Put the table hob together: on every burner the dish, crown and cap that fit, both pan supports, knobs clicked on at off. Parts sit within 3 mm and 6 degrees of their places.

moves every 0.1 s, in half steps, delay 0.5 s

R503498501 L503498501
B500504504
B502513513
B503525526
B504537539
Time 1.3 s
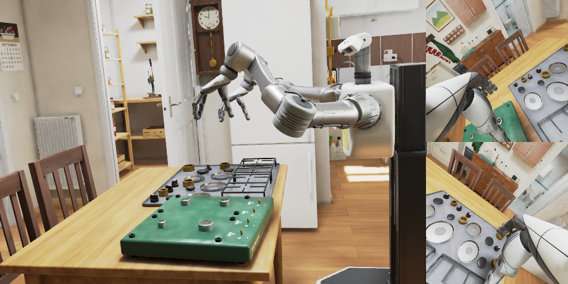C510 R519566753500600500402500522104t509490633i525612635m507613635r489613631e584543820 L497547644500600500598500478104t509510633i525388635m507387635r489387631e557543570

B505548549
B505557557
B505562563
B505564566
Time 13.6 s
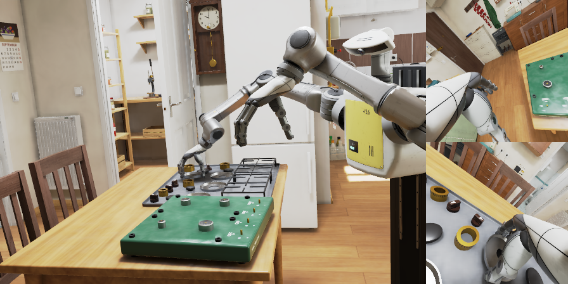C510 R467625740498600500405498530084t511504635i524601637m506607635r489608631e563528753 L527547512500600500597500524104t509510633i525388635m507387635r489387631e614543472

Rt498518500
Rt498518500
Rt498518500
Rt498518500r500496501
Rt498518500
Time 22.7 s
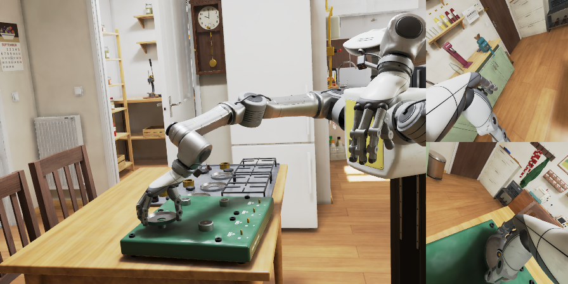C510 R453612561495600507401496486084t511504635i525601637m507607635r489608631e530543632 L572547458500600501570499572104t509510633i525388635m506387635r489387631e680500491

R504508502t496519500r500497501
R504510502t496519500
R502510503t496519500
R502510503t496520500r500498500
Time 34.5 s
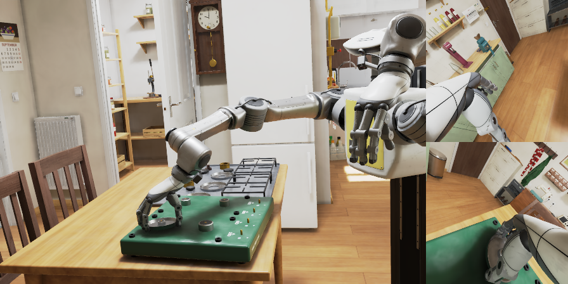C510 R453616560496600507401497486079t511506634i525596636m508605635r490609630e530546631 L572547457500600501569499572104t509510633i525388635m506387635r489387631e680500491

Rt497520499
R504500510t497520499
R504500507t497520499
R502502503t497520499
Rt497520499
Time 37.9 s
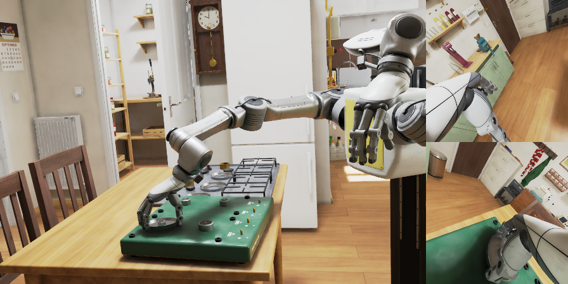C510 R454616560495600508401496486079t511507634i525597636m507607635r490610630e530546631 L572547457500600501570499572104t509510633i525388635m506387635r489387631e680500491

Rt497519499
R504502500t497519499
R504500500t497519499
Rt497519499
R502498496t497519499
R501498497t497519499
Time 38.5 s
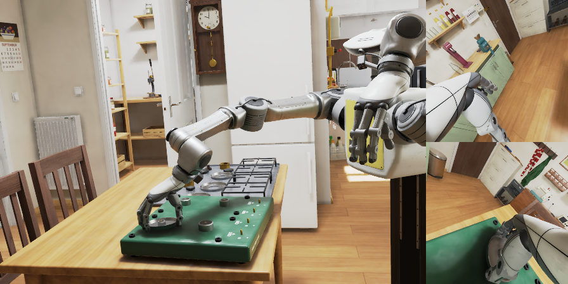C510 R453616560495600508401497486079t511507634i525596636m507606635r490610630e530546630 L572547458500600501570499572104t509510633i525388635m506387635r489387631e680500491

R503496501t497519499
R499494503t498521499i499495500m500488500
R500498504t498521499
R502502503t498521498m500488499r501494501
R502504503t497521498m500489499
Rt497521498r500494501
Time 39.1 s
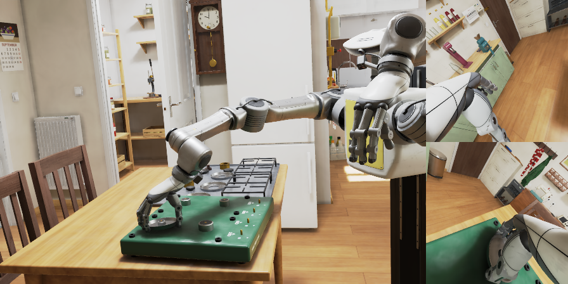C510 R453616559495600508401497486077t511507634i525595636m507605635r490609630e531547629 L572547457500600501570499572104t509510633i525388635m506387635r489387631e680500491

R503502505t498522499
R504502507t498521499
R501498506t497521499
R499498506t497521499
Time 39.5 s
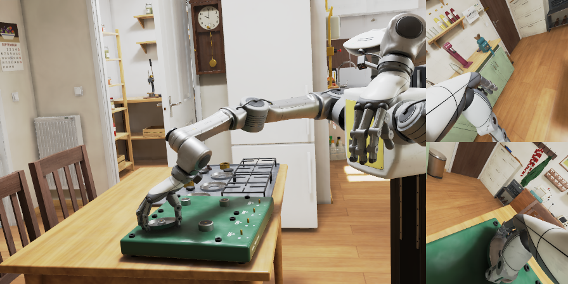C510 R453616559495600508401496486076t511507634i525593636m507604635r490608630e531547629 L572547457500600501570499572104t509510633i525388635m506387635r489387631e680500491

R499498506t498522499
R500496507t498522499
R501496506t498523499
R503500505t498523499
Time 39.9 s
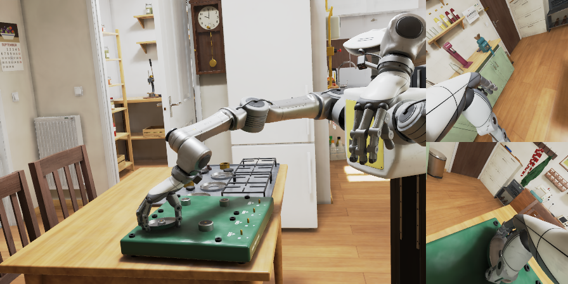C510 R453616560495600507401496486076t511507634i525594636m507604635r490608630e531547629 L572547457500600501570499572104t509510633i525388635m506387635r489387631e680500491

R503502505t498523499
R503504505t498522499
Rt497522499
R501504506t497522499r501494501
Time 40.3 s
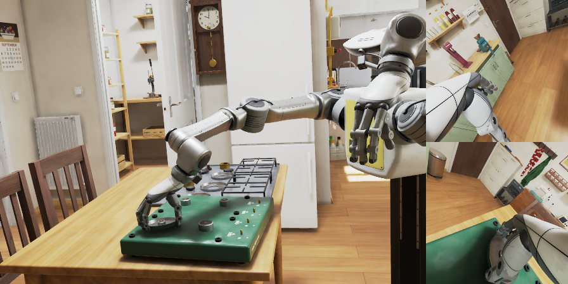C510 R453616560495600508401496486076t511506634i525593636m507603635r490608630e531547629 L572547457500600501570499572104t509510633i525388635m506387635r489387631e680500491

R498502508t497522499
Rt497522499
Rt497522499
Rt497522499
Rt497522499
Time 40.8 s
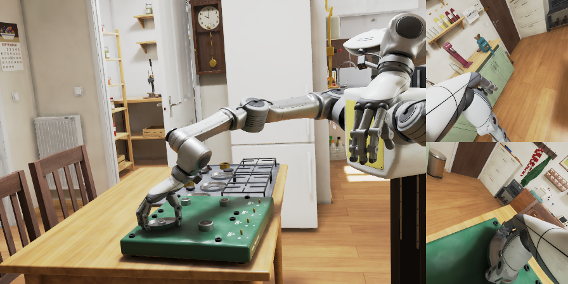C510 R453616560495600508401496486076t511506634i525593636m507604635r490608630e531547629 L572547457500600501570499572104t509510633i525388635m506387635r489387631e680500491

R502498503500500500500t498522499
Rt498522499
Rt498522499
R503498505t498522499
R505498504t497522499
Rt497522499
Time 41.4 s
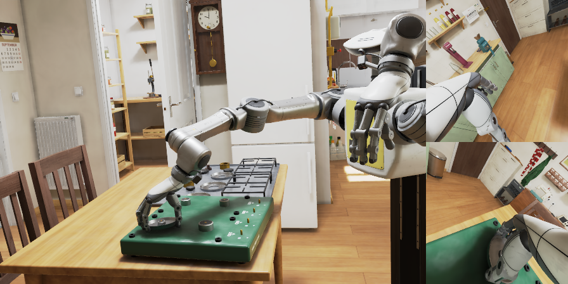C510 R453616560496600508401497486076t511506634i525593636m507604635r490608630e531547629 L572547457500600501570499572104t509510633i525388635m506387635r489387631e680500491

Rt497522499
Rt497522499
Rt497522499
Rt497522499
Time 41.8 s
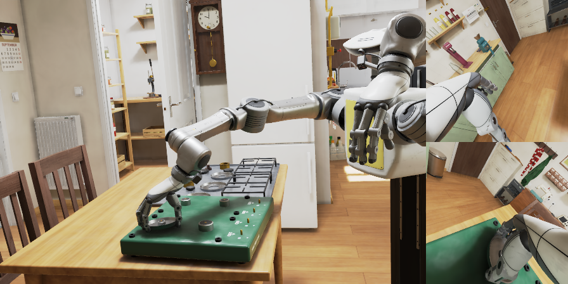C510 R453616560496600508401497486076t511506634i525593636m507604635r490608630e531547629 L572547457500600501570499572104t509510633i525388635m506387635r489387631e680500491

Rt497522498
Rt497522498
Rt497522499
R502498503t498511500i500499500m500495500r500497501
R500500507t500499500i500499500m500499500r500499500
R498502508498500501500i500501500m500501500r500501500
hold
R501500506t500501500i500502500m500502500r500502500
Ri500502500m500502500r500502500
Rt499497501i500506500m500505500r500505500
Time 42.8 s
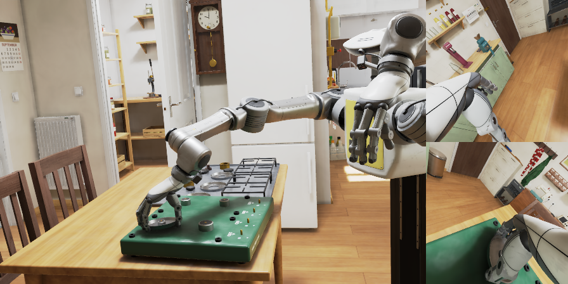C510 R453616560496600508401497486077t511506634i525593636m507604635r490609630e531547629 L572547457500600501570499572104t509510633i525388635m506387635r489387631e680500491

Rt499491500i499511500m499507500r500507499
Rt498487498i499513499m499509498r499508497
Rt498484496i499514497m499510497r499509495
Rt498487495i500512495m500510495r499509494
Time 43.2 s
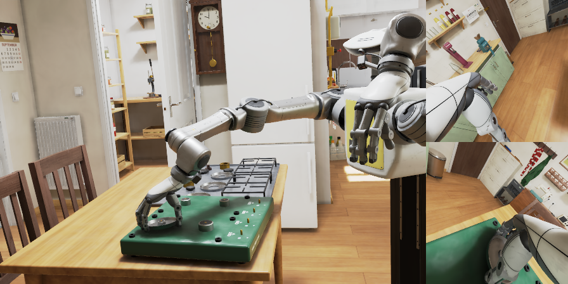C510 R452616560495600507401496487082t511502634i526595636m508606635r490610630e531547629 L572547457500600501570499572104t509510633i525388635m506387635r489387631e680500491

Rt499492496i500509495m500507496r500507495
Rt500498498m500503498r500503498
Rm500500501r500500501
Ri500501500m500498501r500498502
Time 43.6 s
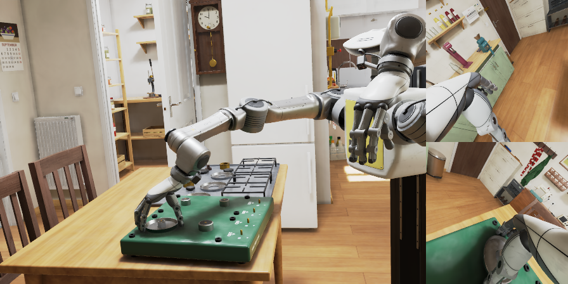C510 R452616560495600507401496486104t509489632i525611635m507616633r489620628e531547630 L572547457500600501570499572104t509510633i525388635m506387635r489387631e680500491

Rt500500499m500498501r500497502
Rr500497502
Rr500497502
hold
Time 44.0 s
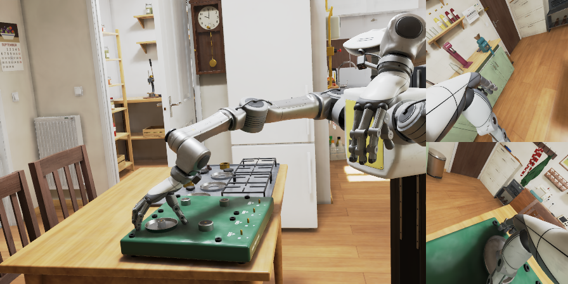C510 R452616560495600507401496486104t508482629i525619630m507623630r489626624e531547630 L572547457500600501570499572104t509510633i525388635m506387635r489387631e680500491

hold
hold
hold
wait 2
R504496502
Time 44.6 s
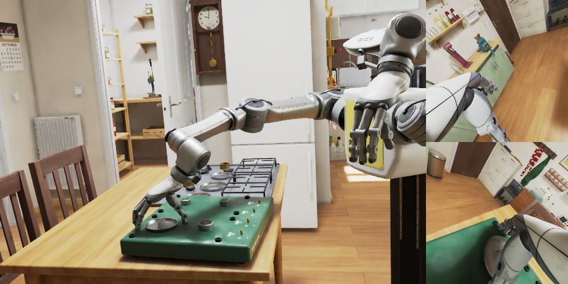C510 R452616560495600507401496486104t508482629i525620631m507621631r489621627e531547630 L572547457500600501570499572104t509510633i525388635m506387635r489387631e680500491

hold
hold
hold
R504496502
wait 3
R506488510t500497498i500504497m500503498r500503497
R507476519500504500500t500496498
R511466540500508500500m500503498
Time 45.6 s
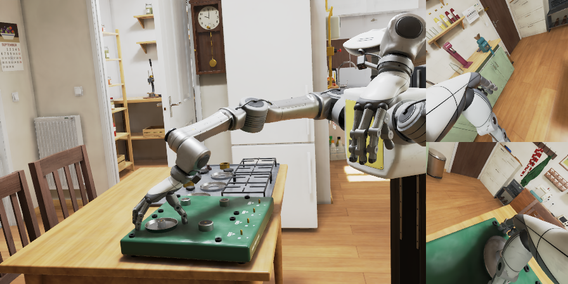C510 R452616560495600507401496486104t508482629i525620631m507621631r489621627e531547630 L572547457500600501570499572104t509510633i525388635m506387635r489387631e680500491

R515468562500514500500
R518470586497518499500
R522478600497522499500
R522482608499524498500
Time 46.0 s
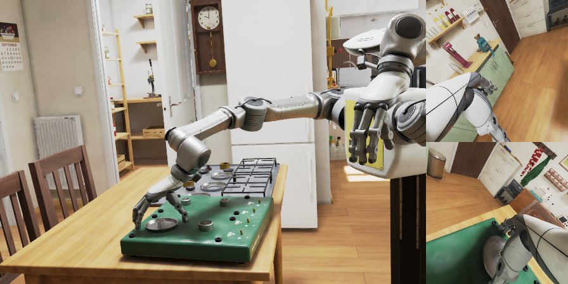C510 R452614561495600507401496487104t508481628i525622629m507622630r489623625e530546631 L572547457500600501570499572104t509510633i525388635m506387635r489387631e680500491

R522488608498526497500
R522494608498526497500
R522498608501524497500
R522498608501524497500
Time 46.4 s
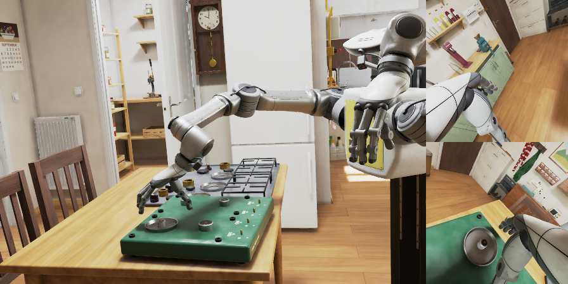C510 R455608575495600506400495497104t507478627i525624628m507624628r489624624e526535643 L572547457500600501570499572104t509510633i525388635m506387635r489387631e680500491

R522500608499526498500
R522504608499526498500
R522506608499524498500
R522508608499524498500
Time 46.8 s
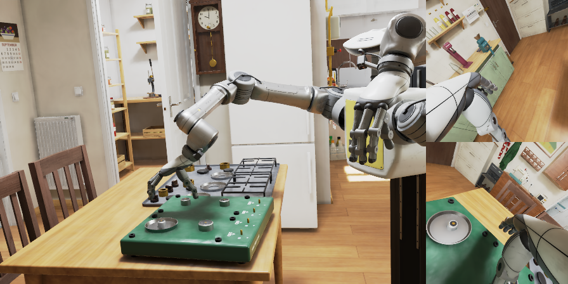C510 R459607598496600505401496516104t507478627i525624628m507624628r489624624e523525662 L572547458500600501570499572104t509510633i525388635m506387635r489387631e680500491

R522510608499526498500
R522514608501526497500e514496560
R523518606499524498500
R522520604500524500500
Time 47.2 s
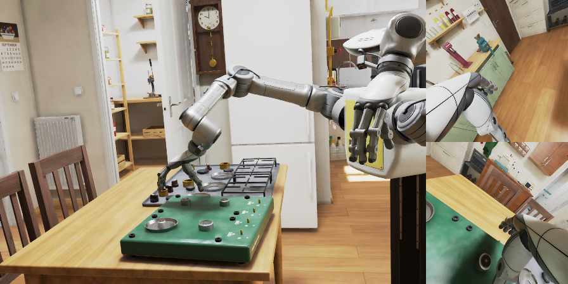C510 R463607620497600504406496533104t507478627i525624628m507624628r489624624e524520679 L572547458500600501570499572104t509510633i525388635m506387635r489387631e680500490

R522524604500524500500
R521530595500522500500
R518534583500520500500
R513536558500514500500
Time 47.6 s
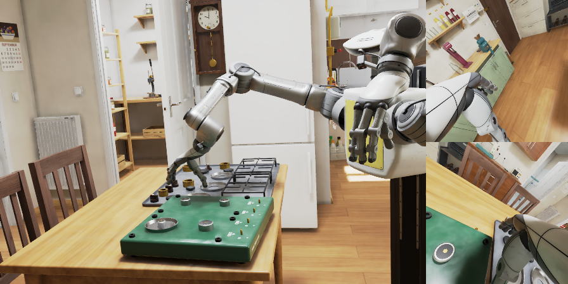C510 R468610646498600502414497551104t507478627i525624628m507624628r489624624e528517698 L572547458500600501570499572104t509510633i525388635m506387635r489387631e680500490

R509534534500508500500
R505526516
R503516505
hold
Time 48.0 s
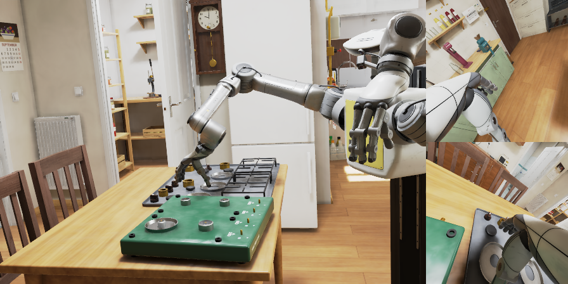C510 R471616664498600501423497563104t507478627i525624628m507624628r489624624e531518708 L572547458500600501570499572104t509510633i525388635m506387635r489387631e680500490

hold
R503498498
hold
hold
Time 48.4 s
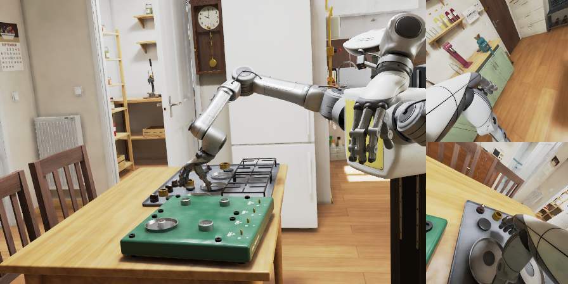C510 R472622671498600501426498567104t507478627i525624628m507624628r489624624e532522713 L572547458500600501570499572104t509510633i525388635m506387635r489387631e680500490

hold
R502498496
R501498494
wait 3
R502500499
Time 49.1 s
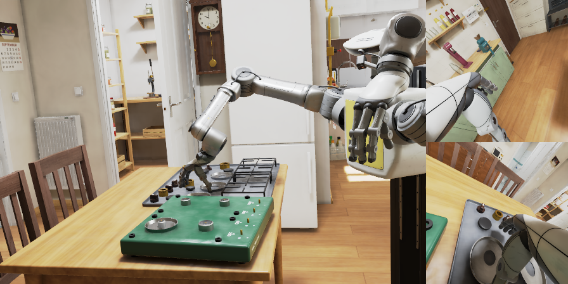C510 R472623671498600501426498567104t507478627i525624628m507624628r489624624e531522713 L572547458500600501570499572104t509510633i525388635m506387635r489387631e680500490

R502504499
R502508499500502500500
R503510501
R504510500
R503510498
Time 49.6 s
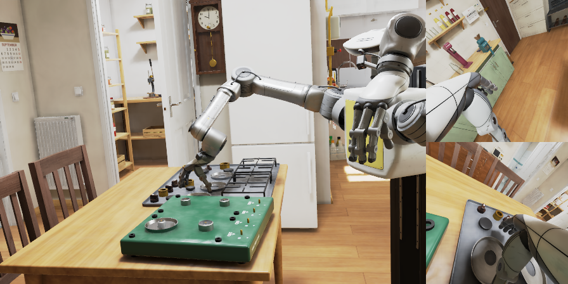C510 R472623671498600501426498567104t507478627i525624628m507624628r489624624e531522712 L572547458500600501570499572104t509510633i525388635m506387635r489387631e680500490

R503510498
R502510499
R502508499
R502508499
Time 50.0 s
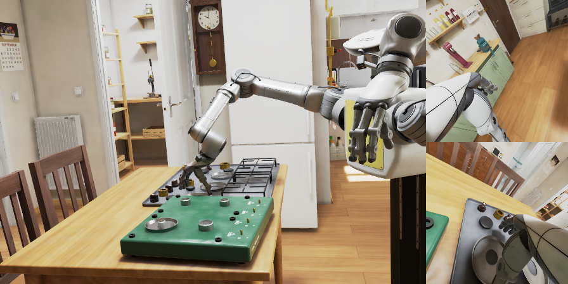C510 R472625671498600501427498568104t507478627i525624628m507624628r489624624e531524712 L572547458500600501570499572104t509510633i525388635m506387635r489387631e680500490

R502510499
R502510499
R503510501
R503510501
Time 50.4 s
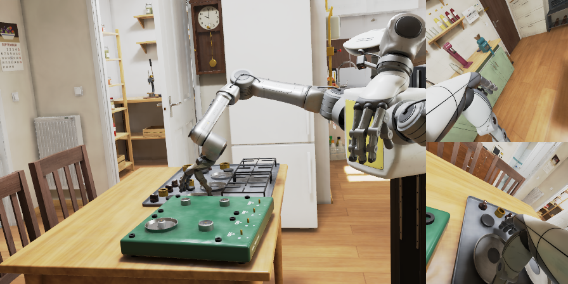C510 R472628671498600501427498568104t507478627i525624628m507624628r489624624e530525711 L572547458500600501570499572104t509510633i525388635m506387635r489387631e680500490

R502510499
R502508499
R503508498
R503510498e493508488
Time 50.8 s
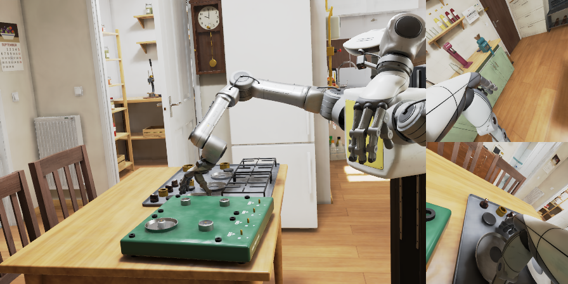C510 R472630671498600501426498568104t507478627i525624628m507624628r489624624e529527711 L572547458500600501570499572104t509510633i525388635m506387635r489387631e680500490

R502498499e497504495
hold
hold
Rt500501500
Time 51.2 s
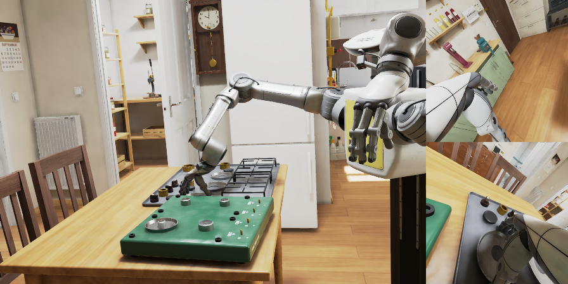C510 R472632671498600501427498568104t507478626i525624628m507624628r489624624e529528710 L572547458500600501570499572104t509510633i525388635m506387635r489387631e680500490

hold
hold
R503494498t500502501i500499501m500498501r500500501
R503488498t501505503i500496503m500495503r500496503
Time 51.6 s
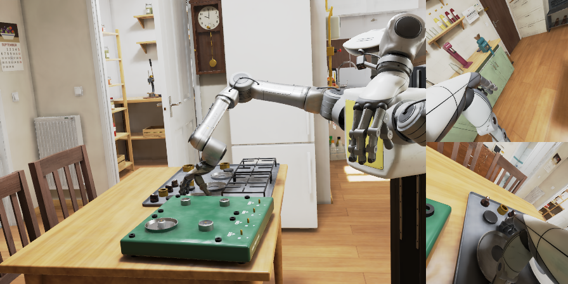C510 R472632671499600501427498568104t507478626i525624628m507624628r489624624e529528710 L572547458500600501570499572104t509510633i525388635m506387635r489387631e680500490

Ri500494504r500495504
Rm500496503r500495503
Rt500504502i500495503m500496503r500495503
Rt500504503i500496503m500496503r500496502
Rt499502499i500494502m500496501
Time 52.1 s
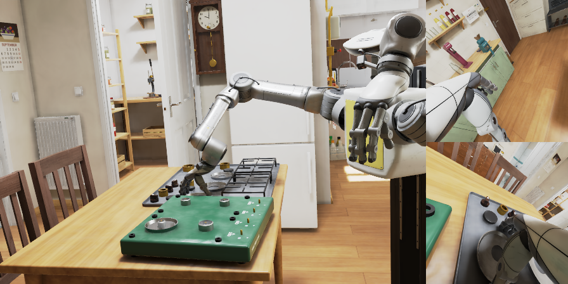C510 R472632671498600501427498568104t508479627i525624628m507624628r489625624e529528710 L572547458500600501570499572104t509510633i525388635m506387635r489387631e680500490

Rt500500499i500498501m500499501
Rt500504501i500499500m500499500
Rt500511504i500496501m500497500
Rt500515504i500492502m500496500r499494502
